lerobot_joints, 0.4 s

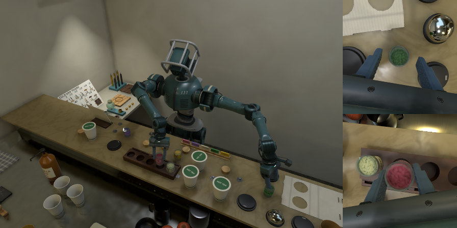R joints 116 -10 -121 61 -64 61 -136, 560 107 102, 32 11 -94, 34 -94 0, 47. L joints 119 70 -123 52 -94 79 -130, 459 704 105, 11 32 -94, 94 -34 -1, 64. Torso joints 504. Base. Camera 1339 609 1063, -72 -38 -58, -46 89 -2
{"right_j1.pos": 115.6, "right_j2.pos": -10.1, "right_j3.pos": -120.7, "right_j4.pos": 60.8, "right_j5.pos": -63.6, "right_j6.pos": 60.8, "right_j7.pos": -136.0, "right_grip.pos": 42, "left_j1.pos": 119.2, "left_j2.pos": 69.7, "left_j3.pos": -123.5, "left_j4.pos": 51.8, "left_j5.pos": -94.0, "left_j6.pos": 79.1, "left_j7.pos": -129.6, "left_grip.pos": 58, "t1.pos": 504.4, "forward.pos": 0.0, "left.pos": 0.0, "turn_left.pos": 0.0}

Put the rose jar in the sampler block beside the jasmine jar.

{"right_j1.pos": 115.6, "right_j2.pos": -10.1, "right_j3.pos": -120.7, "right_j4.pos": 60.8, "right_j5.pos": -63.6, "right_j6.pos": 60.8, "right_j7.pos": -136.0, "right_grip.pos": 35, "left_j1.pos": 118.4, "left_j2.pos": 69.9, "left_j3.pos": -123.5, "left_j4.pos": 52.2, "left_j5.pos": -94.0, "left_j6.pos": 78.5, "left_j7.pos": -128.7, "left_grip.pos": 58, "t1.pos": 504.4, "forward.pos": 0.0, "left.pos": 0.0, "turn_left.pos": 0.0}
